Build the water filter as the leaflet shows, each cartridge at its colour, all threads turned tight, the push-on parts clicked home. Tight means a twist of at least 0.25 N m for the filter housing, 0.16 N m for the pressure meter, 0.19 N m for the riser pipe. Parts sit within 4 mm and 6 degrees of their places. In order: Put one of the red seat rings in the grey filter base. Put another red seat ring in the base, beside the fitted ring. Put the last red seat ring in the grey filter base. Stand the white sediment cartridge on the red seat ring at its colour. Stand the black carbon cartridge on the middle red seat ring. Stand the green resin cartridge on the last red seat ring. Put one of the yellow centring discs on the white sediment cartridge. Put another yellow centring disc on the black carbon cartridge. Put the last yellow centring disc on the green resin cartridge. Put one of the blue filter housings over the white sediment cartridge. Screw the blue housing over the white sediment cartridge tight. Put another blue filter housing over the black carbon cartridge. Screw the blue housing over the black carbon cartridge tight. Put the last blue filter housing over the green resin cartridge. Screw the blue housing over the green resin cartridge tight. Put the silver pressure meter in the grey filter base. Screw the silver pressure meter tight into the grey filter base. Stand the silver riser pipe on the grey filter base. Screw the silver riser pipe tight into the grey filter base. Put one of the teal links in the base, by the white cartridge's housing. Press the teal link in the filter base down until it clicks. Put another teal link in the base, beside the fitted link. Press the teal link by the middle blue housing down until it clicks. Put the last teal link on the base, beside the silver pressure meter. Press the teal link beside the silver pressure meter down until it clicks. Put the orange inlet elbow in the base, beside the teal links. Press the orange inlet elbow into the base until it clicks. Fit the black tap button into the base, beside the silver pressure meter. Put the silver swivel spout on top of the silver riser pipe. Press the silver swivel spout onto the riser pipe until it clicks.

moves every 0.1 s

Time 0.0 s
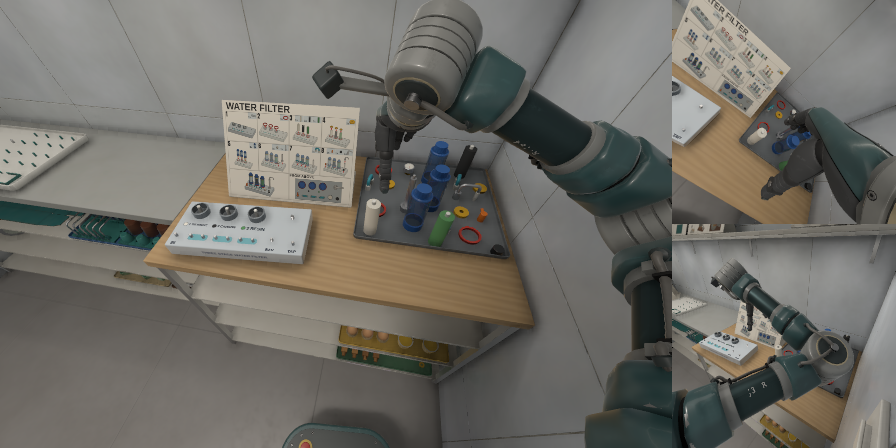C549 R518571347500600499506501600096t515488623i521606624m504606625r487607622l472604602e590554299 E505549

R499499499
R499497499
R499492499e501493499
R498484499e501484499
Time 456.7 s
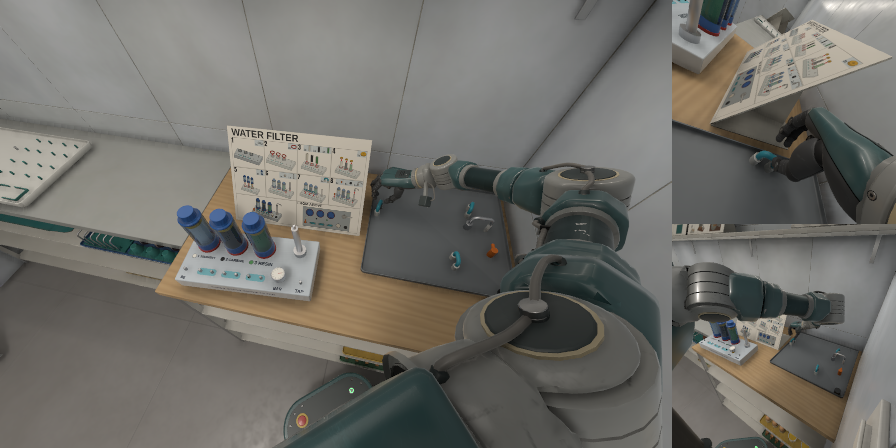C556 R533664388477597510412475540023t515528624i524566626m506566625r490540566l479539560e590576313 E473556

hold
hold
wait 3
R499503499
R498508499500499499500
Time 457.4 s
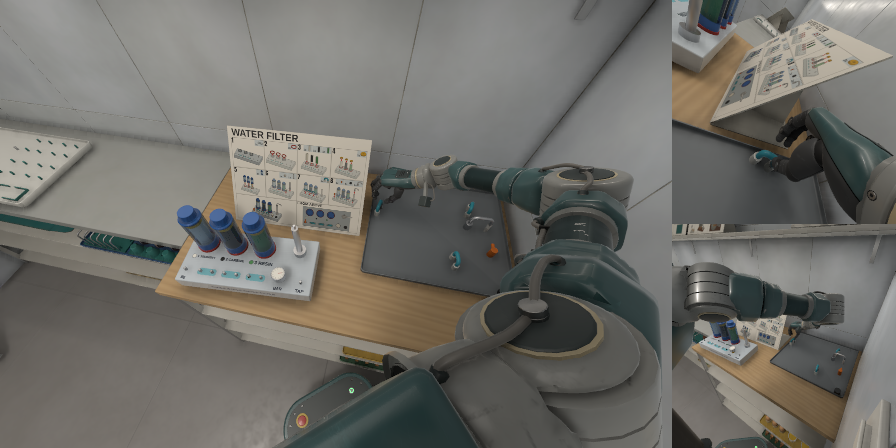C556 R533665388477597510412475540023t515528624i524566626m506566625r490540566l479539560e589577313 E473556

R498512498
R499513498e493515499
R500513498e493516498
R500511498e493514499
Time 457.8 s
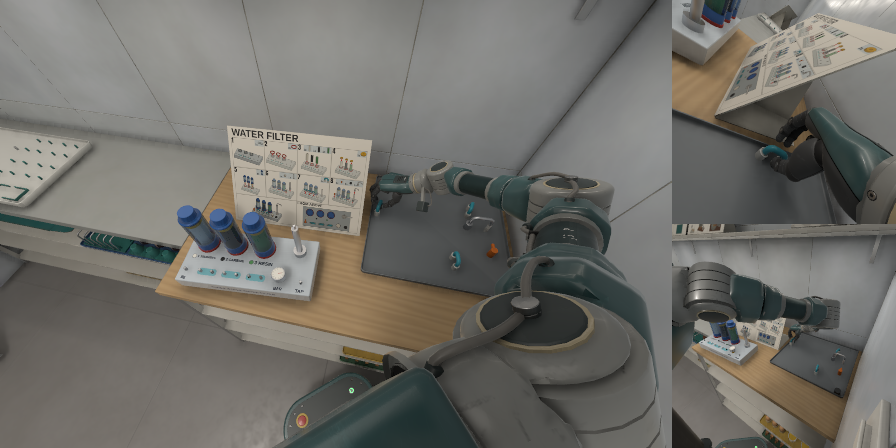C556 R533670388478597510411476540023t515528624i524566626m506566625r490540566l479539560e587581313 E473556

Re495508500
R499501499
hold
hold
Rt500506500i500494500m500496500
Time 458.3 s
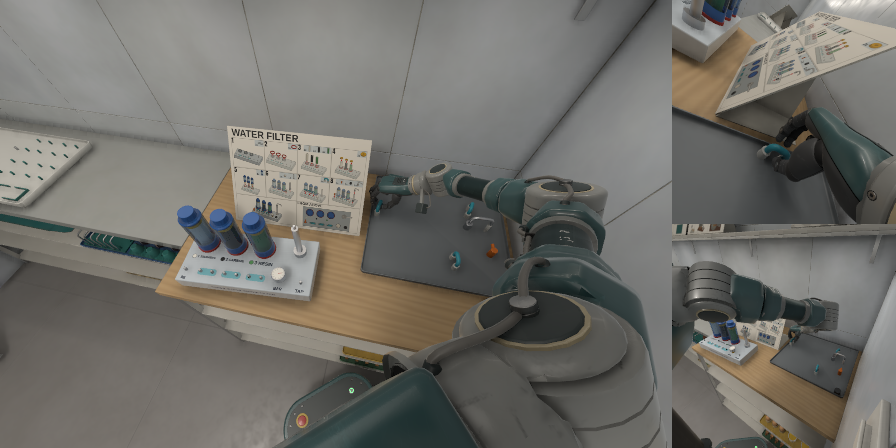C556 R533672388478597510411476540023t515528624i524566626m506566625r490540566l479539560e586583313 E473556

hold
Rt500506500i500493499m500495500e499505498
Rt500505500i500493499m500495500
Rt500505500i500494500m500495500
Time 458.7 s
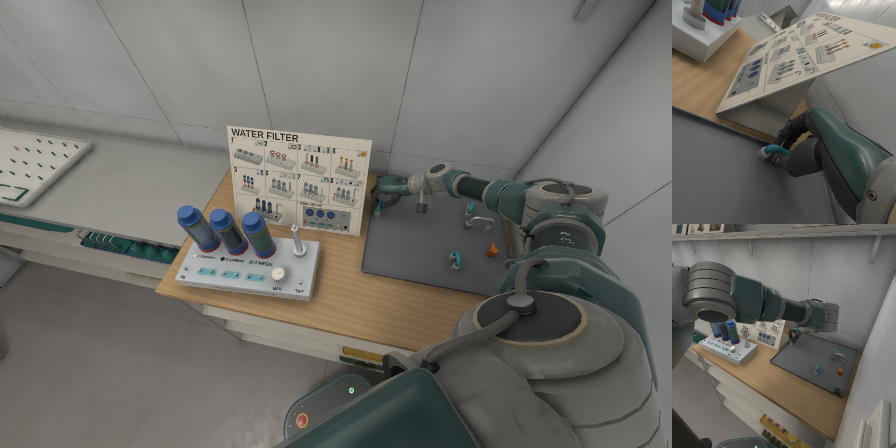C556 R533671388478597510411476540009t515534625i524558625m506559625r490540566l479539560e586584312 E473556

Rt500501500i499500500m500495500
Rt501504498i499499499m500499499e498506498
Rt501510497i499496498m500497498r500500498l500500498
Rt502515495i499493498m500496497r500500497l501500497
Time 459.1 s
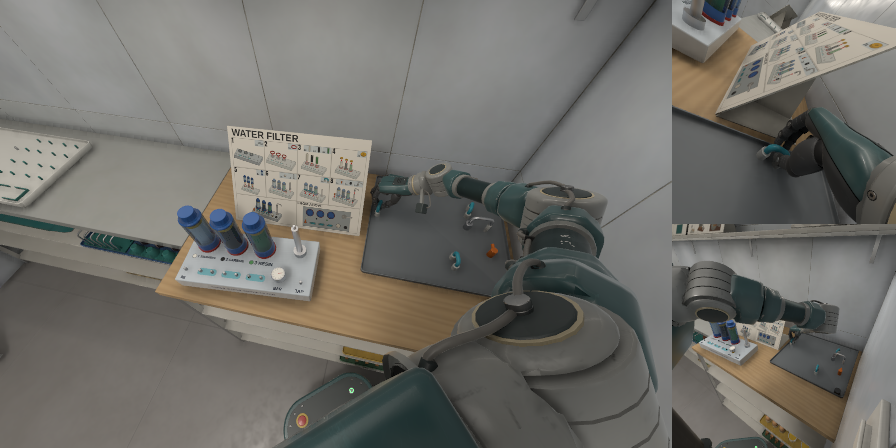C556 R533672388478597510411476540008t515535624i524558625m506558625r490540566l479539559e586585311 E473556

R500497499t501515495i498492497m500494497e499505498
R500489499r500500497l501501497e504501495
R499479498r500500497e509495495
R500462499l500500498e515483495
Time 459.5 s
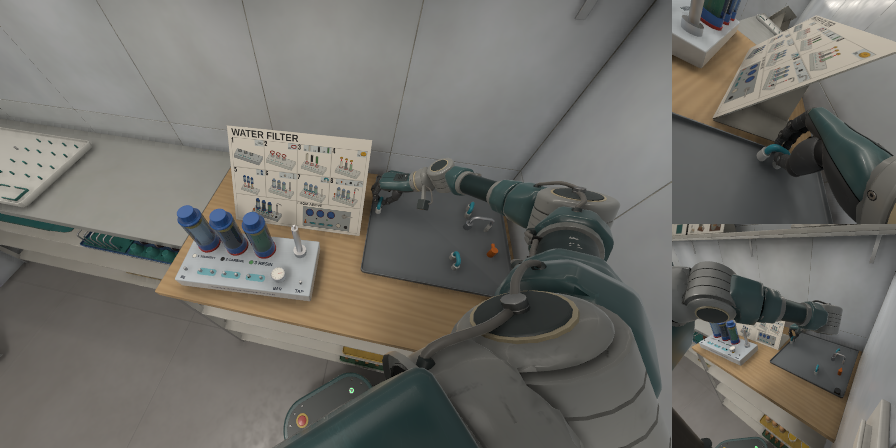C556 R533666388478597510411476540007t515536624i523557625m506558625r490540561l479540555e588584310 E473556

R499450499r500500497l500500498e518473495
R499441499
R498440498r500500497l500501498
R496442498
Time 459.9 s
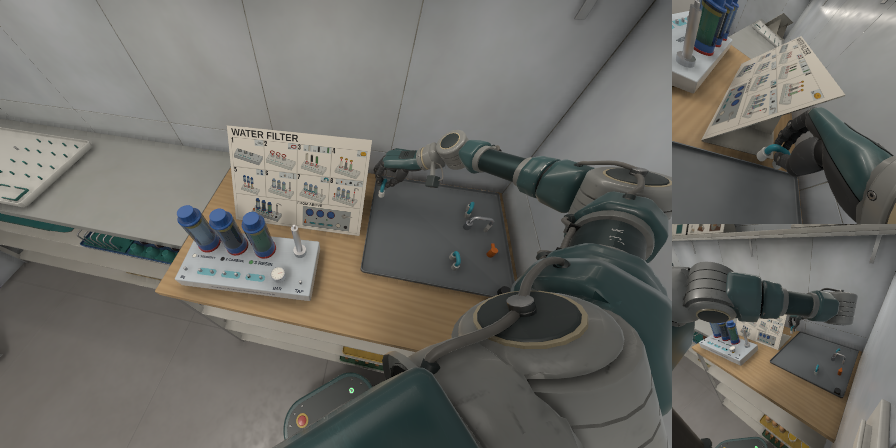C556 R533643388478597510411476540007t515536624i523557625m506558625r491540558l479540553e596572308 E473556

R493446498500501500500
R490452498500502500500r499501499l500501498
R488456498500504500500
R484460498500505500500
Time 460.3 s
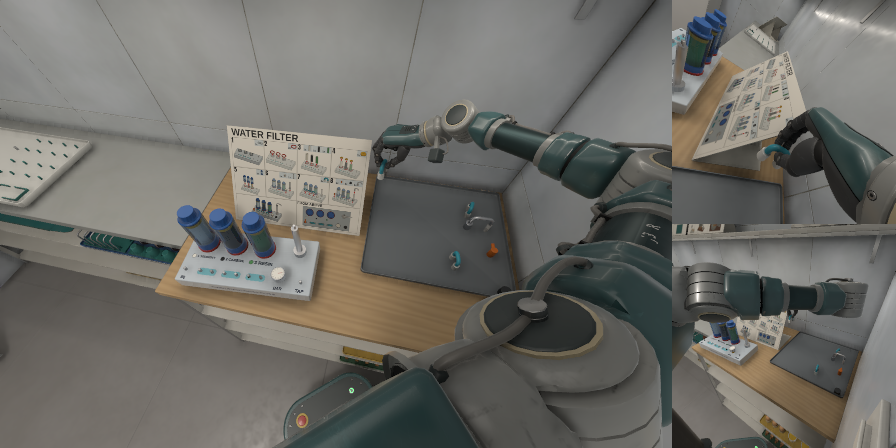C556 R529627388479597511412476542007t515536624i523557625m506558625r490541557l478541551e600563306 E473556

R480462498500505501500r500501499
R475466497500506501500
R470471497500506501500
R461477497500507500500r500502499
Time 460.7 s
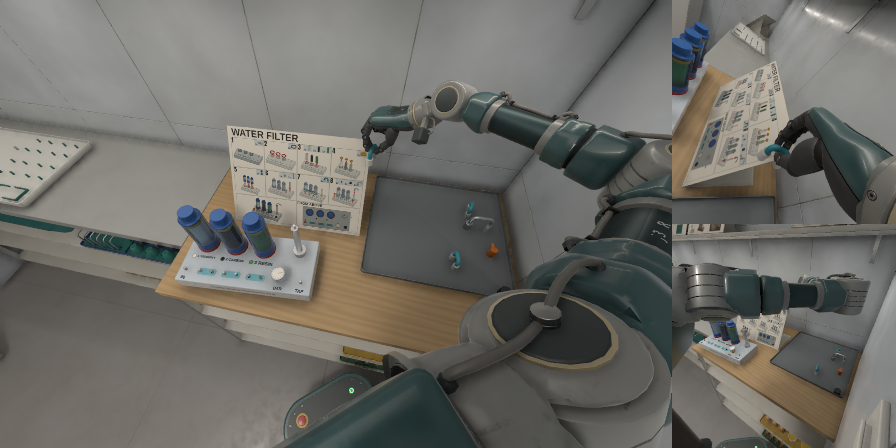C556 R519612387479597513417476550007t515536624i523557625m506558625r490541556l478542551e600561306 E473556

R453482497500508500500e486503516
R445488495500510500500e481504521
R440493493500511500500e475510524
R438497491500512500500e470514526
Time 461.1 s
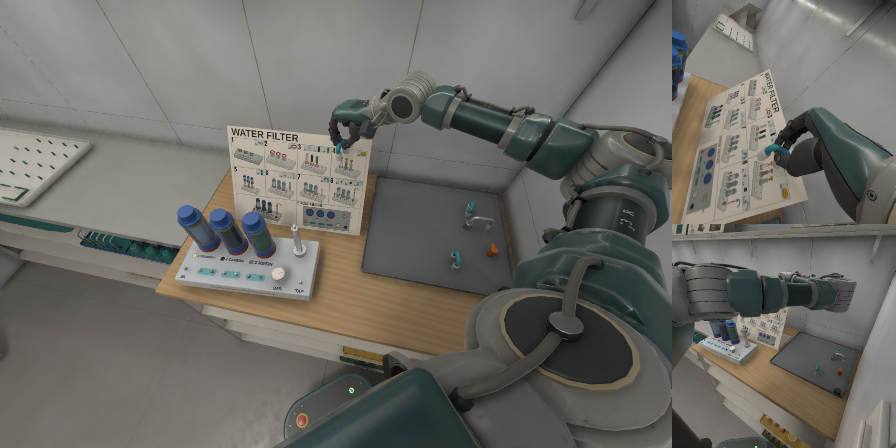C556 R497608386482597515424477560007t515536624i523557625m506558625r490543556l478542551e593563314 E473556

R439497489500512501500
R441496486501512501500
R442496483501513500500
R442497480501514500500
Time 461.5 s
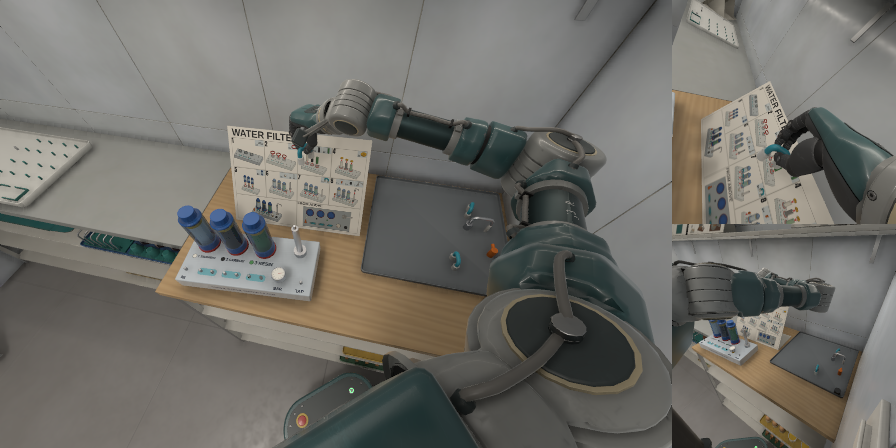C556 R474607380484597518435476573007t515536624i523557625m506558625r490543556l478542551e578570324 E473556

R442497477501514500500
R444497473500513500500e446515519
R446496470500513500500e444513516
R448497467501513500500e440511513
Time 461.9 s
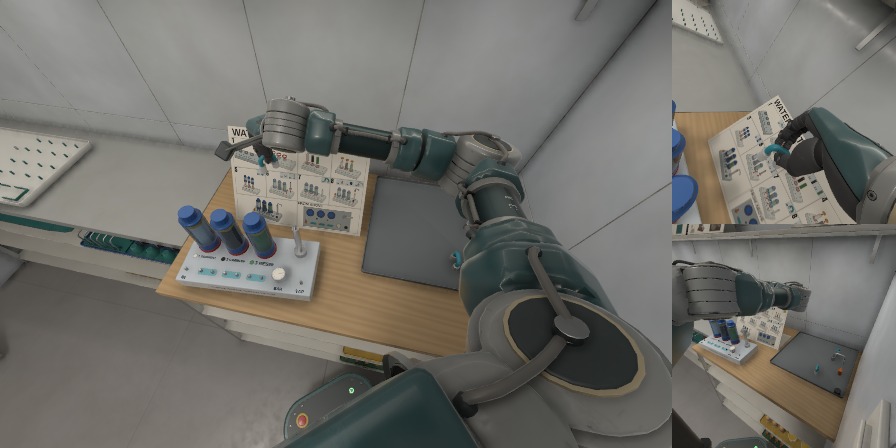C556 R455606371487597520448476582007t515536624i523557625m506558625r490543556l478542551e557577331 E473556

R449498464501514500500e437511509
R451497462500514500500e435509504
R453497460500513500500e435505500
R455498457500513500500e436499497
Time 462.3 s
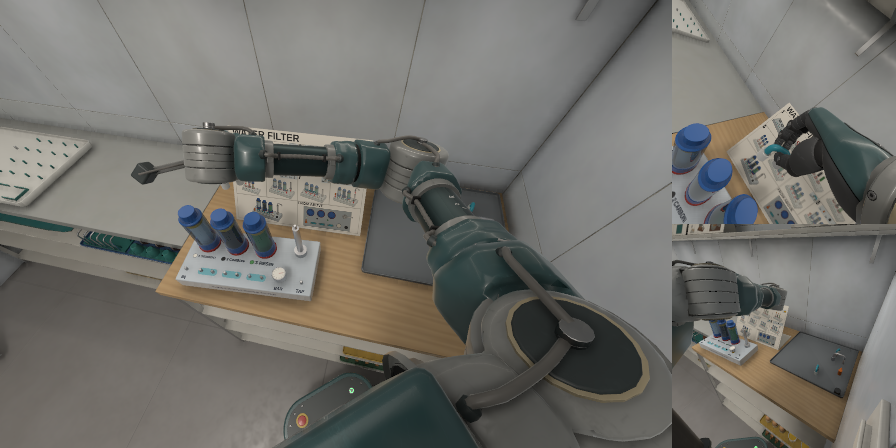C556 R434605354492597523466476591007t515536624i523557625m506558625r490543556l478542551e531580333 E473556

R458498455500513500500e436498492
R459501454500512500500e436502485
R461509454500512500500e439507478
R465521458500512499500e446512474
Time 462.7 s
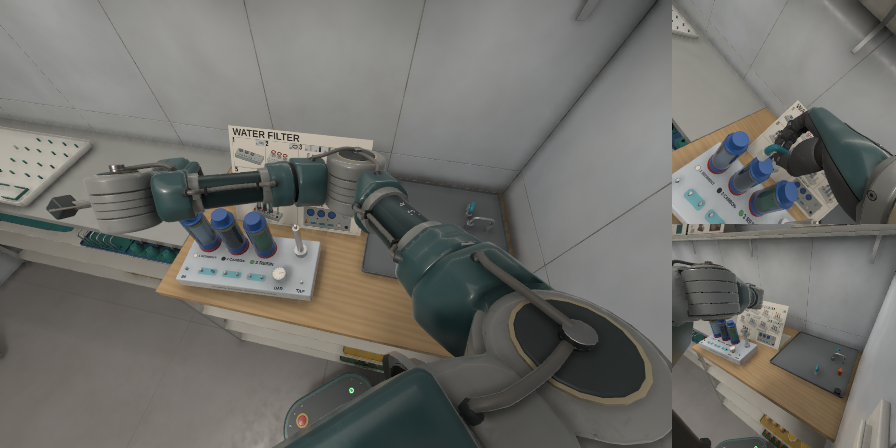C556 R418607337495597524483476596007t515536624i523557625m506558625r490543556l478542551e506581328 E473556

R470533463500511499500e454516471
R476545471500511500500e465515474
R483552478500510500500e473507480
R490557487501509500500e480506483
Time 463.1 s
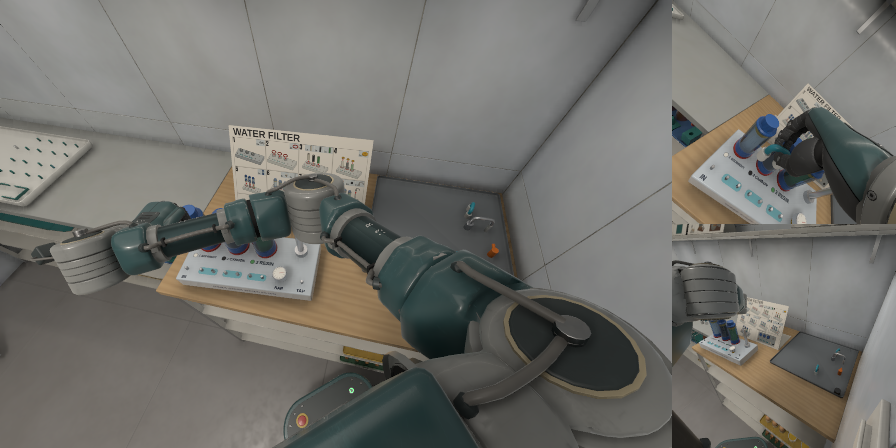C555 R410623327499597524496476597007t515536624i523557625m506558625r490543556l478542551e491586318 E473556

R494558493500509500500e486514481
R498558496500508501500
R500555497500507501500
R501544498500505500500
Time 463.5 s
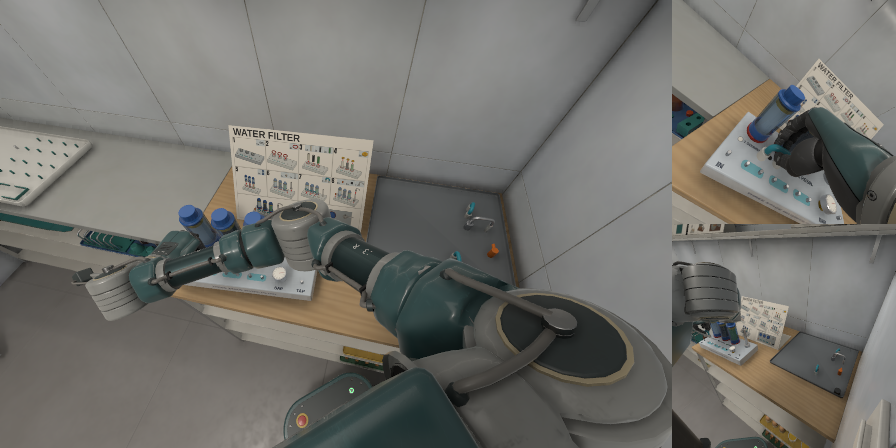C555 R409648325502597524508476597007t515536624i523557625m506558625r490543556l478542551e487594309 E473556

R500530499500503500500t501513496i499493498m499493497
R500514499
hold
R501500500500500500500
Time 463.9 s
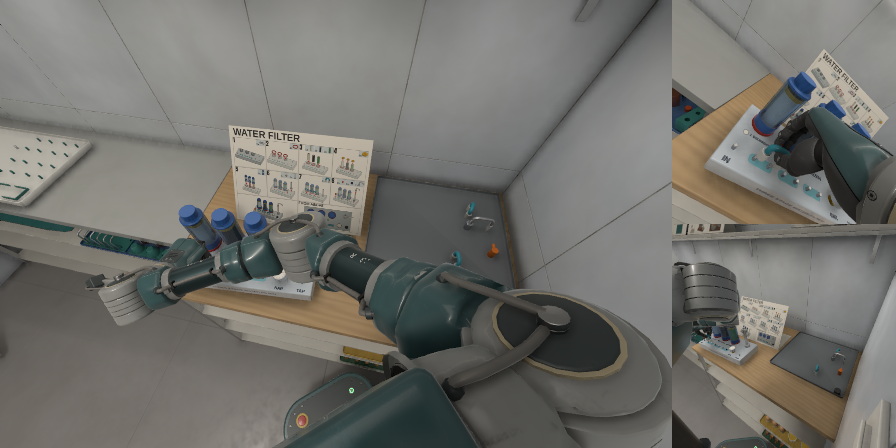C555 R409654325503597524510476597007t514536624i524557626m505558625r490543556l478542551e486597306 E473556

hold
hold
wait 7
Rt500513496m500494498
hold
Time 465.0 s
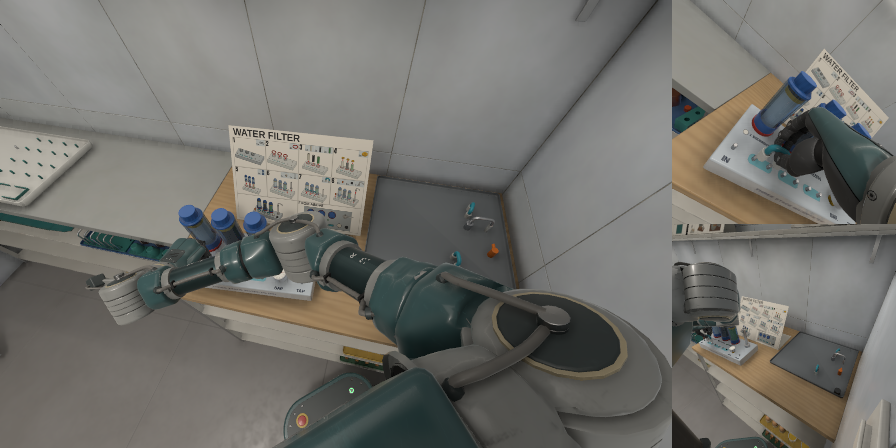C555 R409654325503597524510476597007t514536624i524557626m505558625r490543556l478542551e486597306 E473556

hold
R501500499501501500500
R499501499502502500500
R498503498502503501500
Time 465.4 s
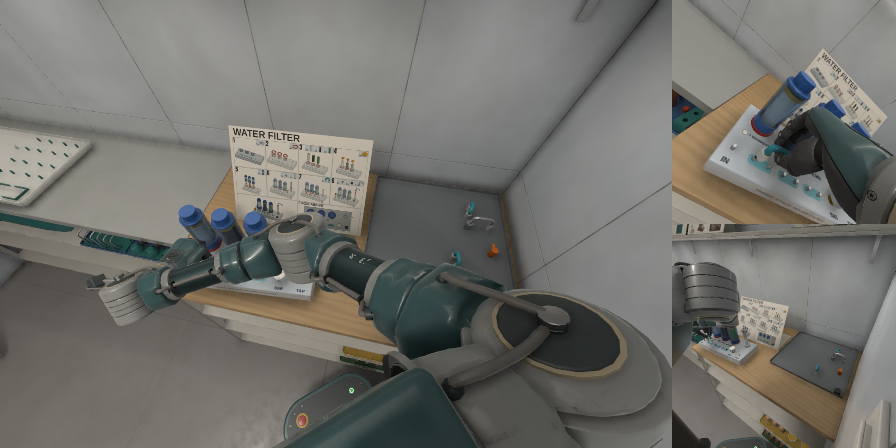C555 R409654325503597525511475596007t514536624i524557625m506559625r490543556l478542551e485597305 E473556

R497503498503503501500
R498503498
R499504499
R500505499500501500500
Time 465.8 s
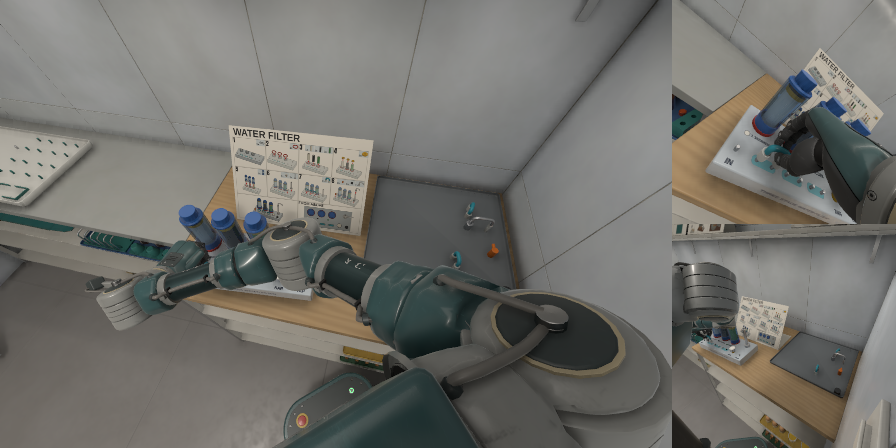C555 R408656325503596527514472595007t514536624i524557625m506559625r490543556l478542551e483598303 E473556

R501505499
R500504499
R500504500
R501505500
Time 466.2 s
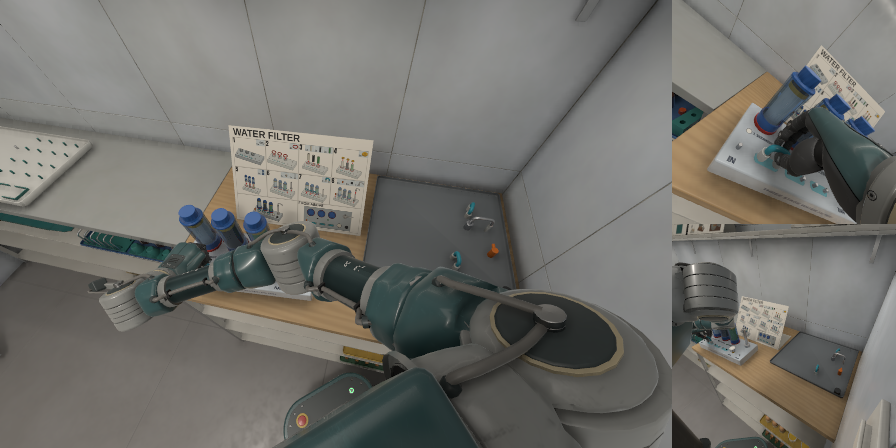C555 R408658325503596527515473595007t514536624i524557625m506559625r490543556l478542551e483599301 E473556

R501505499
R501505499
R500505499
R501504499
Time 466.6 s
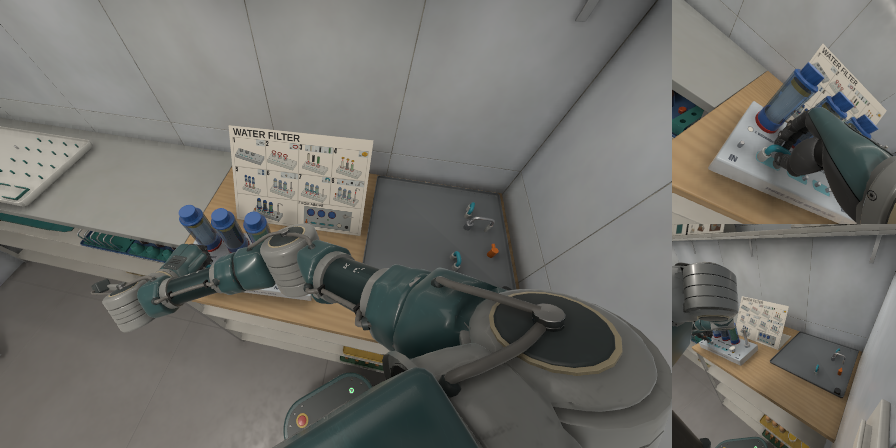C555 R408660325503596527515472595006t514536624i524557625m506559625r490543556l478542551e483599301 E473556

R501499499
hold
hold
hold
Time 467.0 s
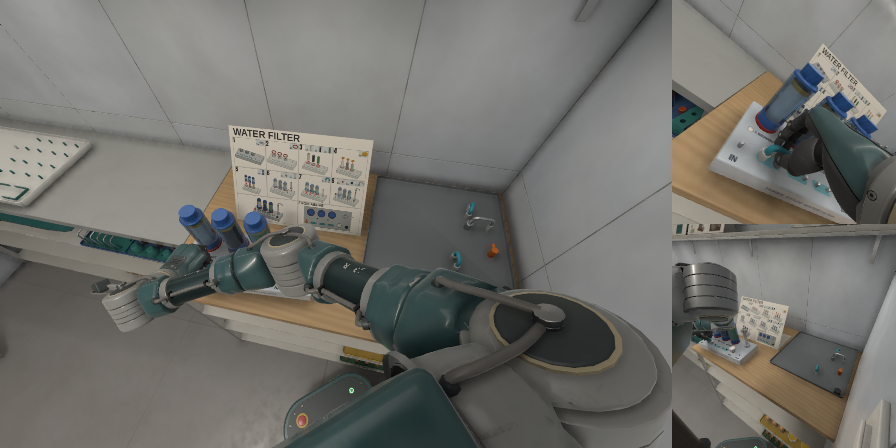C555 R408660325503596527515473595007t513536624i524557625m506559625r490543556l478542551e483599301 E473556

hold
hold
Rt502509497i499495498m500495497
Rt500503499i500499499m500499499
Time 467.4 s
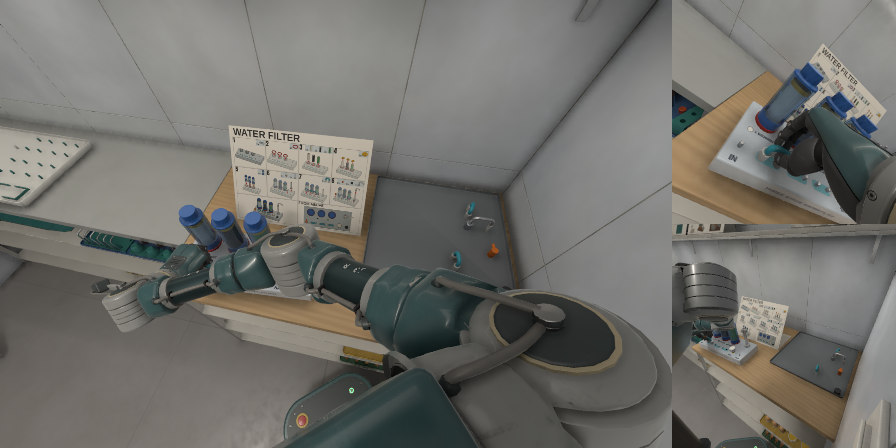C555 R408660325503596527515473595007t514536624i524557625m506559625r490543556l478542551e483599301 E473556

R501496500497500500500t500499500i500501500m500501500
R501492500493500501500t500499500i500501500m500502500
R501488501487500502500t500498500i500502500m500502500
R501489501482500503500t500498500i500503500m500502500
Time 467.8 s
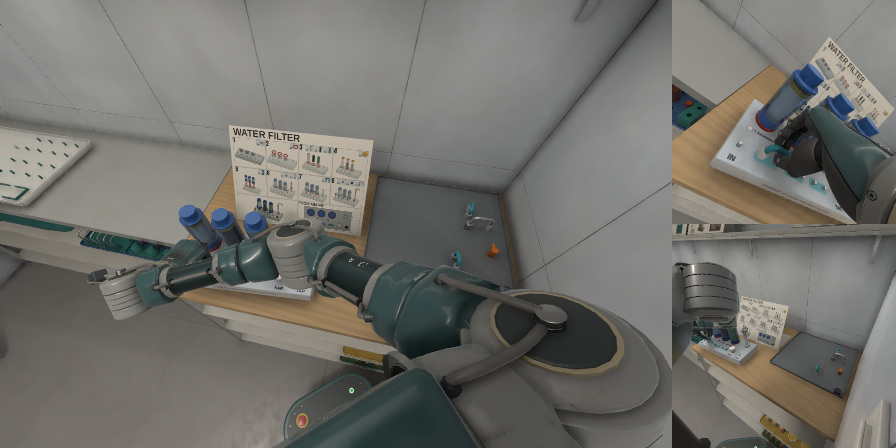C555 R408657325502599515515485598011t514534624i524559625m506561625r490543556l478542551e485599304 E473556

R501492502483500503500t500497500i500503500m500502500e509493514
R501495501488500502500i500503500r500499502l500499501e506493511
R501497500494500501500t501499500r500498506l500498505e502495506
Rr500499505l500499504
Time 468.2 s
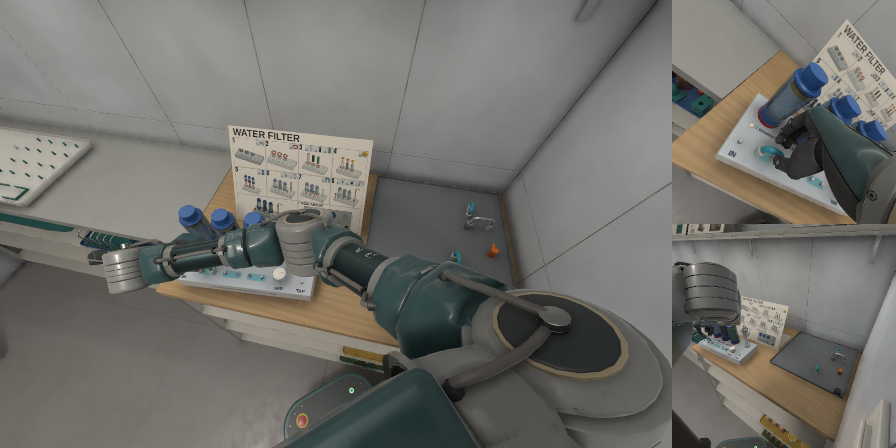C555 R408655325500600500515500599016t514531625i524563625m506563625r490541559l478540554e487597308 E473556

Rt501500500r500499503l500499503
Rm501500500r500498504l500500502
hold
Rt501506500i500495500m500495500r500500504l501499504
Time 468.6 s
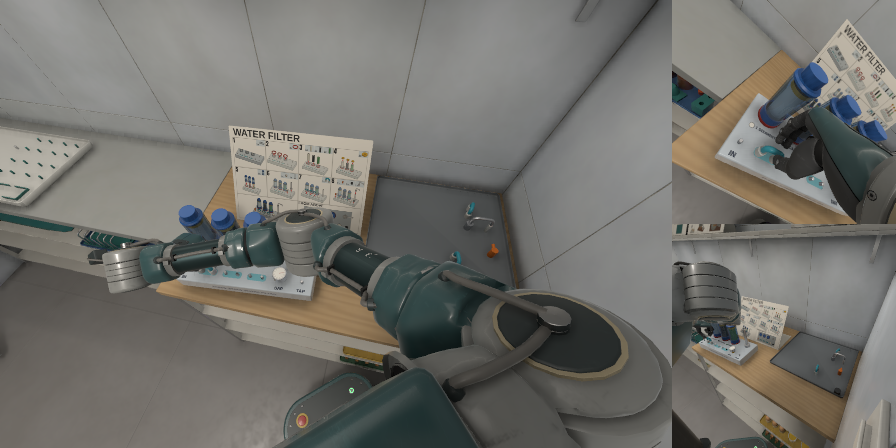C555 R408655325500600500515500599016t515532625i524563625m507562625r490539564l478540556e488596308 E473556

Rm500495500e498496502
Ri500495500m500495500
Rt500505500i500495500m500495500r500500501e498493504
Rt500505500i500495500m500495500
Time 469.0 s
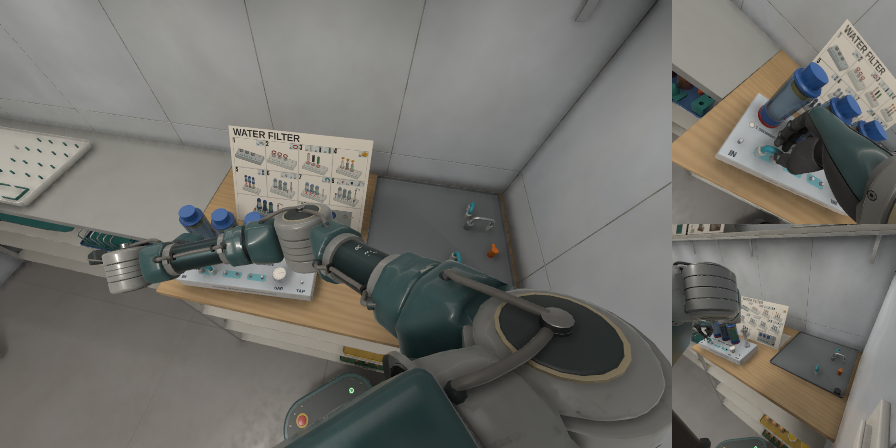C555 R408655325500600500515500599002t515538625i524556626m506556625r490540566l479539559e487595309 E473556

Rt500505500i500494500m500495500
R500501499t500503499i500498499m500498499
R500503499t500509497i499495498m500495498r500500498l500501499
R500505498t501517493i498492496m499492496r500500497l501500497
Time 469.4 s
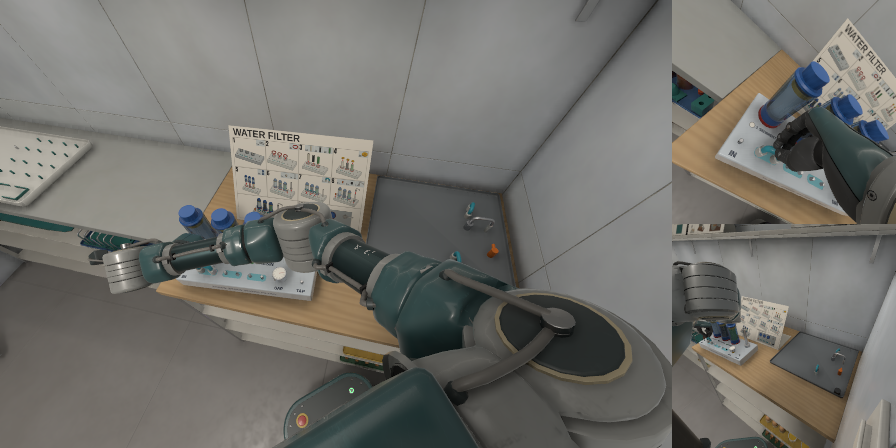C555 R408656325500600500516500599000t515542624i524552625m506552625r490540566l479539559e487594309 E473556

R500506498i498492497l501500497
R501506498t501506498i499497499m500497499r500500497l501501497
R501508498m500498500r500500497l501500497
R501510498l500500498
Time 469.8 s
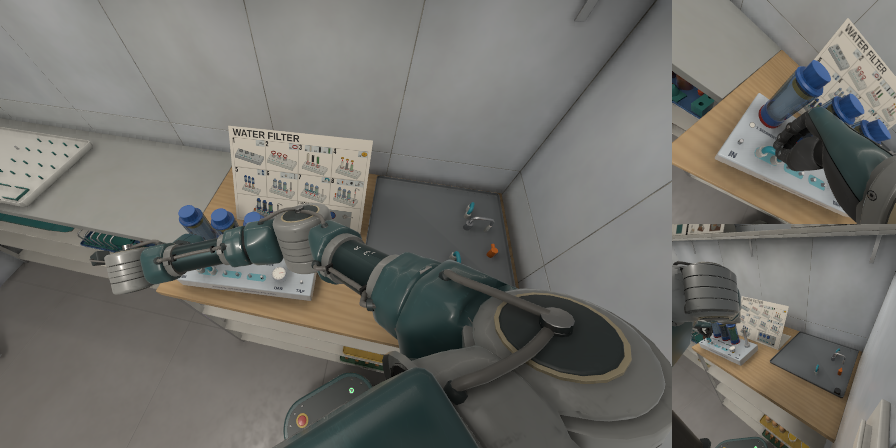C555 R407657326499600501515499599000t515544624i524552625m506550623r491540561l480539555e486595309 E473556

R500512497t500505498r500501498l499501499
R501514497
R501516498r499501500l500501501
R501518497
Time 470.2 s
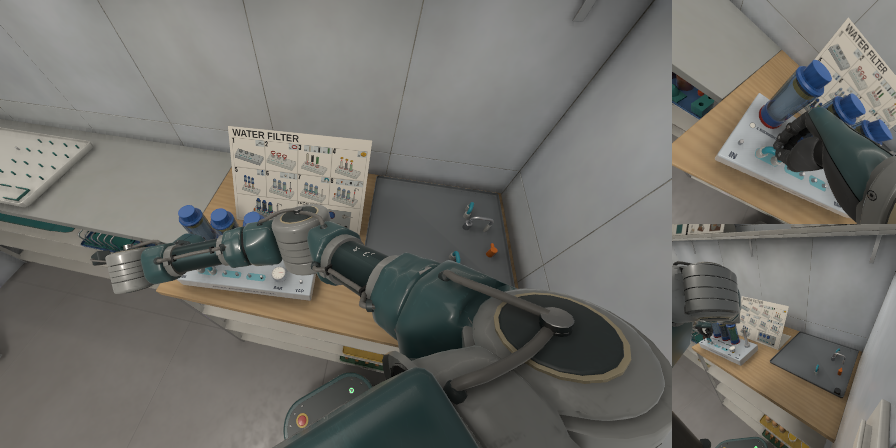C555 R407657326499600501515499599000t515543624i524551625m506550623r490541560l478540555e485595309 E473556

R499500499500500500500r500500501
hold
Rt501506498
hold
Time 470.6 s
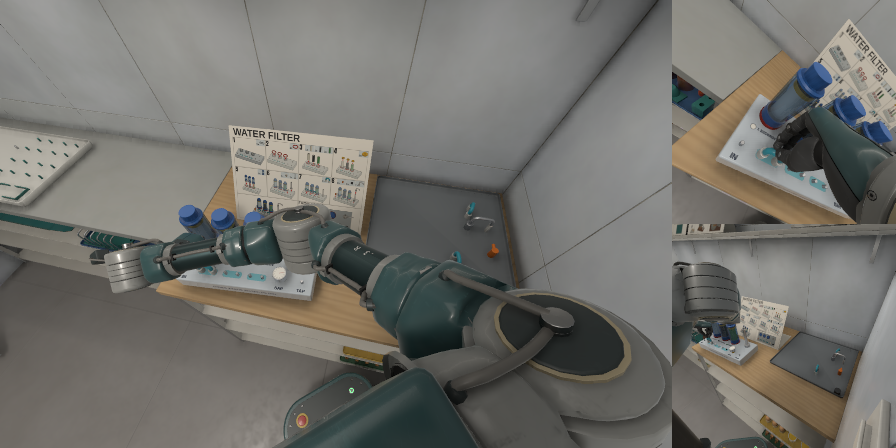C555 R407656326499600501515499599000t515543624i524551625m506551625r490541561l479540555e487595308 E473556

hold
hold
R501499498
R501496498
R500493498
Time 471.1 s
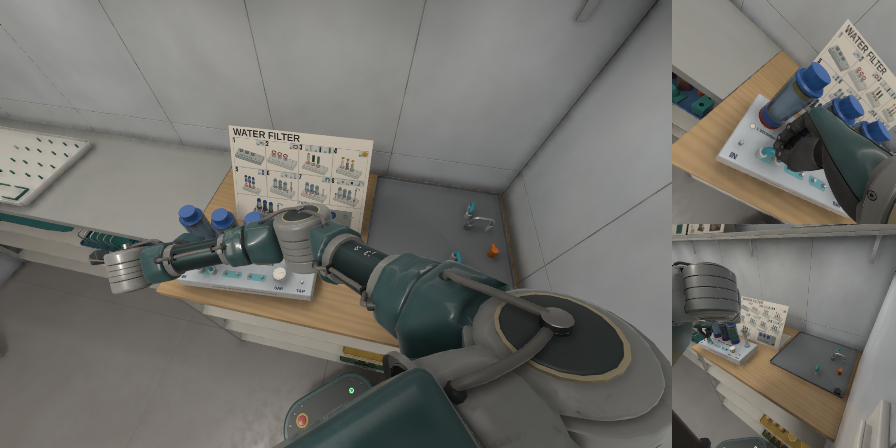C555 R408656326499600501515499599000t515543624i524551625m506551625r490541561l479540555e487595309 E473556

R500491499
R500493499t501508498i499496499m500497498
Rt501509497
Rt501510497m500496498r500500499l500500499
Rt501511496i498495498
Rt501512495i498494497m499495497r500501498
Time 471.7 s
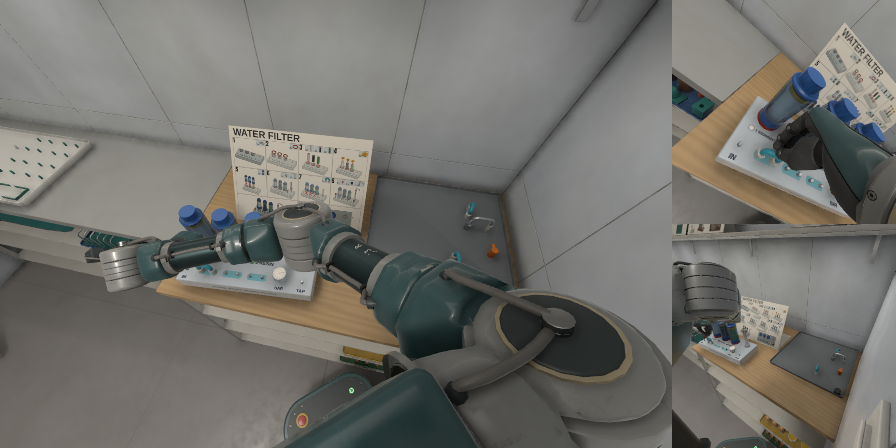C555 R407654325499600501515499599000t515544624i524552625m506551625r490541560l478540555e487594309 E473556

R501494499t501509496i499496498m499497498r500501499
R501485499t500499499i500503500m500504500r500500502l500500502
R500473500t500486501i501512501m501513501r500498504l501498503e499484510
R500464499500500501500t500483501i501514501m501514501r500498504l500499503e499475515
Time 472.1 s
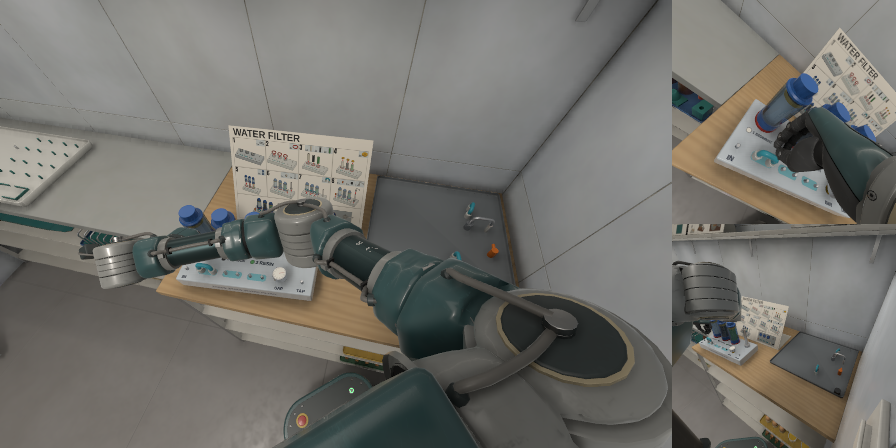C555 R408649326499600501515499599000t515542623i524556625m506555625r490541562l478540556e487592311 E473556

R504456501500500502500i500510500r500499503e503468522
R511451502500500503500l500500502e511466526
R523452506501500504500r500500502e523463532
R537459510501500505500e537471533
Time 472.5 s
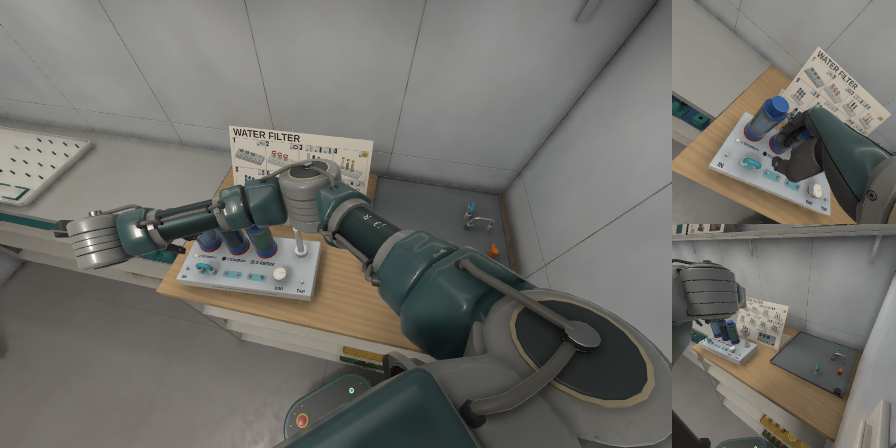C555 R412630327495600502515499599023t515528624i524565625m507566625r490540565l478539559e492579322 E473556

R549470514501500505500e550484531
R556480517501500506500l500500501e559494527
R558490517502502506500e563500521
R559496517502505507500e564503515
